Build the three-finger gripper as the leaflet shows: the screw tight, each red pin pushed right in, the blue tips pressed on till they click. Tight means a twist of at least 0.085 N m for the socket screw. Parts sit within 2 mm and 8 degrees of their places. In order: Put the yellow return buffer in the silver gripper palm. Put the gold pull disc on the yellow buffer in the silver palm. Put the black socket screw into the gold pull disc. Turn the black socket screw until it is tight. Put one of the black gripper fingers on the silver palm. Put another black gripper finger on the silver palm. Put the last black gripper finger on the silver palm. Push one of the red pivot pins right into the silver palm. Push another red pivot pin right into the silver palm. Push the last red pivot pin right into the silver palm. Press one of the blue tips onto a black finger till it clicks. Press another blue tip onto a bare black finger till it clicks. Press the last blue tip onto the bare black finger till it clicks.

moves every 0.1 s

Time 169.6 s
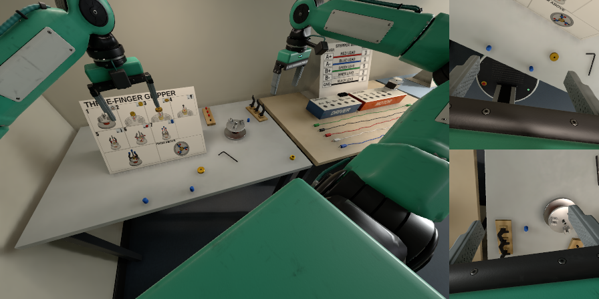C547 R561562395501600499418500443110e627518330 L439557347500600500582500557110e390541279

R500499498 L500499498
R500497498 L500497498
R500492498e498492501 L500493499e501494501
R500485498e498485501 L500486499e501487501
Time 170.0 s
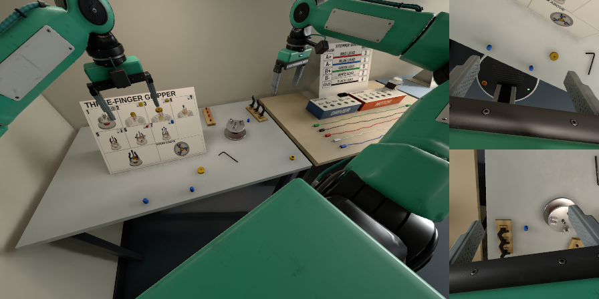C547 R561561395500600499418500443110e627518330 L439557347500600500582500557110e390541279

R500479498e498479501 L500479498e501481501
R500475498e498476501 L500475498e502478501
R500473498e497475501 L500473498e502476501
R500476499e498477502 L499477498e502479501
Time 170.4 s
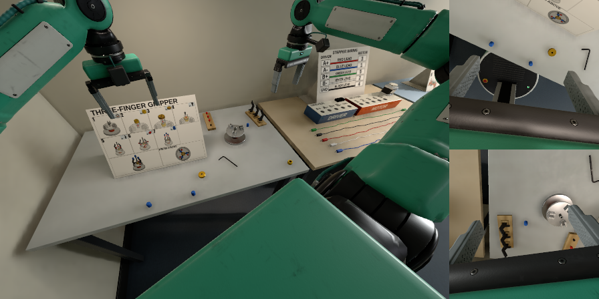C547 R561560395500600499418500443110e627517330 L439555347500600500582500557110e390540279

R500477499e498477502 L499478498e501480501
R500477499e498477502 L500478499e501479501
R500477498e498477501 L500477499e502478501
R500479498e498479501 L500479498e501480501
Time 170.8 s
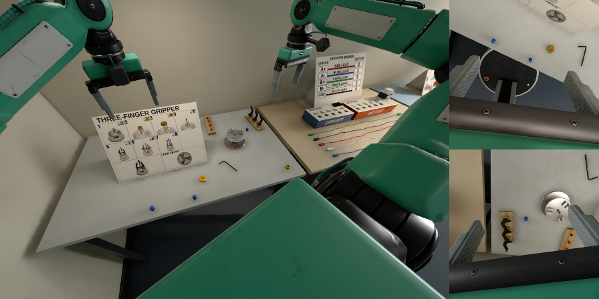C547 R561560395500600499418500443110e627517330 L439555347500600500582500558110e390540279

R500480498e498479501 L500480498e501482501
R500480498e498479501 L499480498e501481501
R500480498e499480502 L499480498e501481501
R500478498e499478502 L500479498e501480501
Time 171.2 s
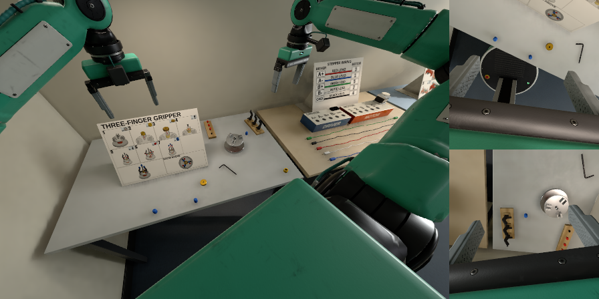C547 R561560395500600499418500443110e627518330 L439555347500600500582500557110e390541279

R499477498e498476502 L500477498e501478501
R499476498e498476501 L500477498e502478501
R500478498e498478501 L499479498e501480501
R500481498e499480501 L500482498e501482501
